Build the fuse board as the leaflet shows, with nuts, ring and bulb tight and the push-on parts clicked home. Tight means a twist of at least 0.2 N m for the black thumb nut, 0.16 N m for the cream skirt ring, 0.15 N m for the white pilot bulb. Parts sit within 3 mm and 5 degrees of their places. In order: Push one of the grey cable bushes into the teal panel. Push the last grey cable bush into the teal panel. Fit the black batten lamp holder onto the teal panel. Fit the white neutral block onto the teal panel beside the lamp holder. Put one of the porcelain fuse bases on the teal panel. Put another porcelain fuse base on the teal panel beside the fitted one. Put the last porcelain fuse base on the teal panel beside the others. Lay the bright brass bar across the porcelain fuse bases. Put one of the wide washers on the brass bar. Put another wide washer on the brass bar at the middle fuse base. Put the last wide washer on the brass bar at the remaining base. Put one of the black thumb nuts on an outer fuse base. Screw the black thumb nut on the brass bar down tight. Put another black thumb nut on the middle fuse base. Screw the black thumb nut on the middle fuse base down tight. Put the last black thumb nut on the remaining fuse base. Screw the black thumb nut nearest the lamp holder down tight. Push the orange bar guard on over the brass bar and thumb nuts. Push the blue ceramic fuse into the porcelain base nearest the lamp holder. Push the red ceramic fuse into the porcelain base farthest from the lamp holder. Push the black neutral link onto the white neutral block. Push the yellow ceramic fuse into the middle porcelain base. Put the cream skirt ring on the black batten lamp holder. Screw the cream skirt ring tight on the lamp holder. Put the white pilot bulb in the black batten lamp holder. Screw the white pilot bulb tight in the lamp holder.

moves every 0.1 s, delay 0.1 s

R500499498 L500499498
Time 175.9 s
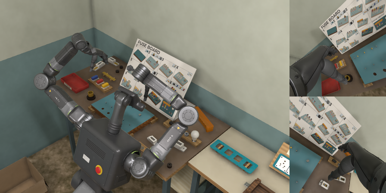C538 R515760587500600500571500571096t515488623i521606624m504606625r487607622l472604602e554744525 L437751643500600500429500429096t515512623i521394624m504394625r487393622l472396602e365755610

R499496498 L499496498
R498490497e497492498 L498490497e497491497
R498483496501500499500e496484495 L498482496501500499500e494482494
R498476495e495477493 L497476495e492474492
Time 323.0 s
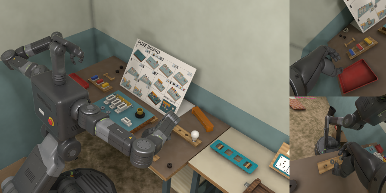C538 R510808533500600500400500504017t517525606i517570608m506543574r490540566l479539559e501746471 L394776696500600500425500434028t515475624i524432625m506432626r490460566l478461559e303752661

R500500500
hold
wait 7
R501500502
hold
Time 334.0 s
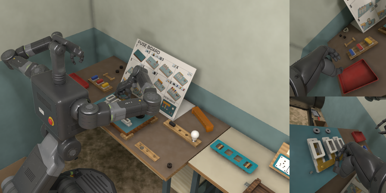C538 R471806635500600500401500513007t518531607i518562608m506544568r490542560l478540555e512755560 L394776696500600500425500434028t515475624i524432625m506432626r490460566l478461559e303751662

R500502499
R500502499
R500501499
hold
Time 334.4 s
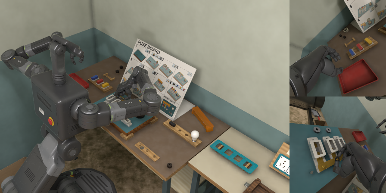C538 R471807635500600500401500513007t518531607i518562608m506544568r490542560l478540555e512756560 L394776696500600500425500434028t515475624i524432625m506432626r490460566l478461559e303751662

hold
hold
R500499499500501500500t499501499i500498499
R500499499500502500500t500501500i500499500
R500499499500501500500t500499500i500501500
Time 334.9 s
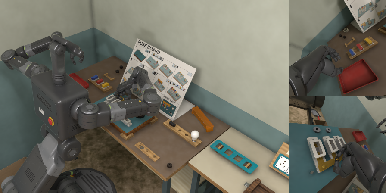C538 R471807635500600500401500514007t517531607i518562608m506544568r490542560l478540555e512756560 L394776696500600500425500434028t515475624i524432625m506432626r490460566l478461559e303751662

R500499499500499500500t500498500i500502500
Rt500497500i500504500
Rt500496500i499505500m500500503r500500502l500500502
Rm500500505l500500503
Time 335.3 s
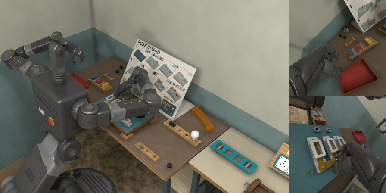C538 R471807635500600499401500513011t517528607i518565608m506544568r490542560l478540555e512756561 L394776696500600500425500434028t515475624i524432625m506432626r490460566l478461559e303751662

Rr500500502
Ri500502500r500500502
R500494499m500500501l500500501
R500484498i500502500r500500502e502489500
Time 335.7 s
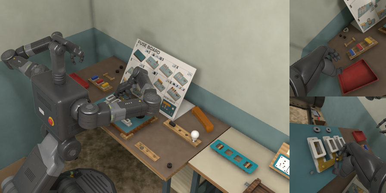C538 R471807635500600499401500514014t517526607i517567607m506544573r490542563l478540558e512756560 L394776696500600500425500434028t515475624i524432625m506432626r490460566l478461559e303751662

R502474494500499500500r500499501e504484497
R504469487500498500500i499500500m500500501r500499501l501499501e506483491
R507471476500496500500t500498500i500501500r500499501
R512479464500495500500r500500502
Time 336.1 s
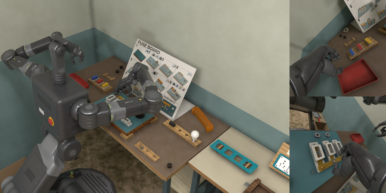C538 R472797632500600500401500512015t517526607i517569608m506543574r490541565l479539559e514751559 L394776696500600500425500434028t515475624i524432625m506432626r490460566l478461559e303752662

R515489454500493500500r500500501l500500501
R517496449500493500500e513499457
R517501447500492500500e511500456
R517503446499492500500e508501455
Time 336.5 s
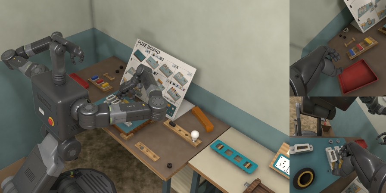C538 R478793613500600500400500502017t517524607i517570608m506543574r490541566l479539560e519749544 L394776696500600500425500434028t515475624i524432625m506432626r490460566l478461559e303751662

R517504447499492501500e505502455
R517503447499492501500e503501453
R517504447499492500500e500501454
R517503447500492500500e497500454
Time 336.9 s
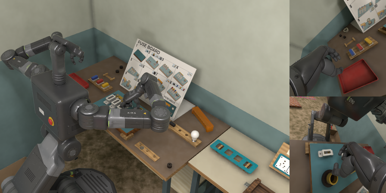C538 R485795591500600500400500491017t517524607i517570608m506543574r490541566l479539560e521749525 L394776696500600500425500434028t515475624i524432625m506432626r490460566l478461559e303751661

R517503447500492500500e494499454
R517504447499492500500e492499455
R517503448499492500500e489499455
R517503448499492500500e487497458
